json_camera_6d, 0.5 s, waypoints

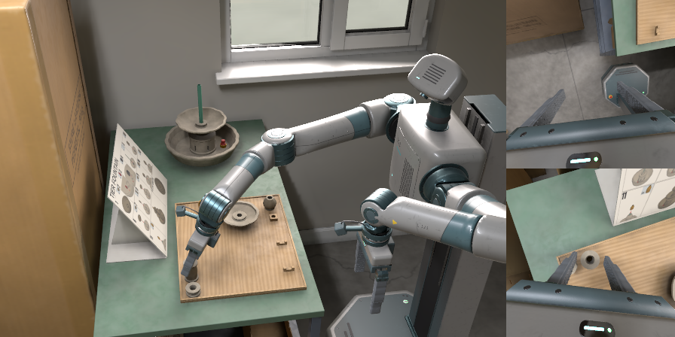R -188 286 1756, -33 70 63, 32 -55 77, 66. L 285 298 1459, 0 81 58, -12 -58 81, 128. Base. Camera 1321, 0 -82 -58
{"right": {"position": [-0.188, 0.286, 1.756], "rotation": [-0.890, -0.454, 0.049, 0.320, -0.545, 0.775], "gripper": 0.066}, "left": {"position": [0.285, 0.298, 1.459], "rotation": [-0.992, 0.070, -0.101, -0.123, -0.577, 0.808], "gripper": 0.128}, "base": [0.000, 0.000, 0.000]}

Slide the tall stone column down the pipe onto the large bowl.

{"right": {"position": [-0.187, 0.289, 1.758], "rotation": [-0.886, -0.461, 0.051, 0.326, -0.540, 0.776], "gripper": 0.026}, "left": {"position": [0.286, 0.299, 1.459], "rotation": [-0.992, 0.071, -0.101, -0.123, -0.574, 0.809], "gripper": 0.128}, "base": [0.000, 0.000, 0.000]}
